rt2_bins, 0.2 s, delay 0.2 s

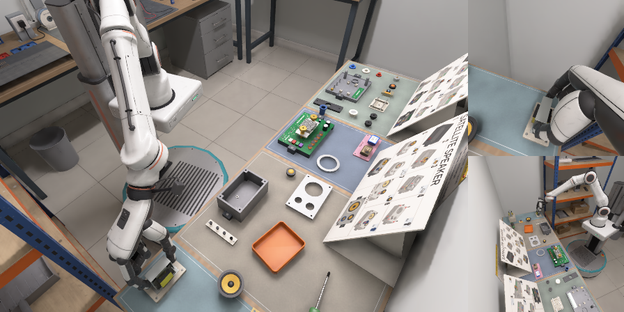R 506 -590 919, 36 -10 -93, -24 -97 1, 36, tips 21 26 177, 22 103 178, 9 64 89, -14 61 79, -31 59 72. Camera 815 -714 1609, -32 58 -75, 90 43 -5

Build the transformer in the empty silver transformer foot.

0 128 128 128 128 128 128 216 128 128 128 128 128 128 128 128 128 128 128 128 128 128 128
